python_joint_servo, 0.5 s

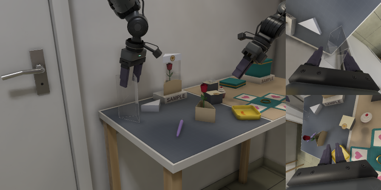R joints 30 56 -88 115 -13 -28 -88, 311 -116 146, 29 50 -82, 32 -85 -41, 16. L joints 52 40 -80 84 -62 -38 146, 502 254 150, 22 9 -97, -40 92 0, 66. Torso joints 628. Base. Camera -328 713 408, 81 -50 -32, -54 -84 -5
right.servo_j([0.525, 0.982, -1.533, 2.006, -0.226, -0.486, -1.542])
right.gripper.move(0.016)
left.servo_j([0.906, 0.699, -1.394, 1.470, -1.080, -0.666, 2.544])
left.gripper.move(0.066)
torso.move(0.628)
base.move(0.000, 0.000, 0.000)

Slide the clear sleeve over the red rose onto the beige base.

left.servo_j([0.906, 0.700, -1.393, 1.470, -1.080, -0.665, 2.543])
left.gripper.move(0.059)
